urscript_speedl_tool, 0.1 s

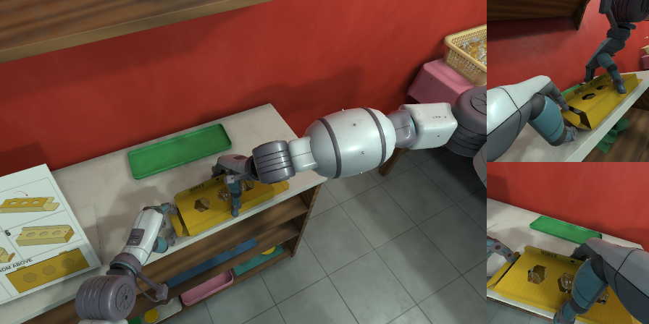R -66 744 430, -27 94 -22, -40 10 91, 97, tips 17 -13 151, 30 103 155, 7 106 154. L -200 742 333, 26 83 49, 4 50 -87, 26, tips 21 -26 153, 22 -90 155, 9 -54 93. Base. Camera 782, -1 81 59, 100 1 0

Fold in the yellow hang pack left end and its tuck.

speedl(in_tool([0.000, 0.000, 0.000, 0.00, 0.00, 0.00]), a=5) # right
rq_move(77) # right
set_thumb([0.000, 0.000, 0.000]) # right
set_index([0.000, 0.000, 0.000]) # right
set_middle([0.000, 0.000, 0.000]) # right
speedl(in_tool([0.007, 0.005, 0.003, 0.08, -0.12, -0.23]), a=5) # left
rq_move(202) # left
set_thumb([0.000, 0.000, 0.000]) # left
set_index([0.000, 0.000, 0.000]) # left
set_middle([0.000, 0.000, 0.000]) # left
set_base([0.000, 0.000, 0.00])
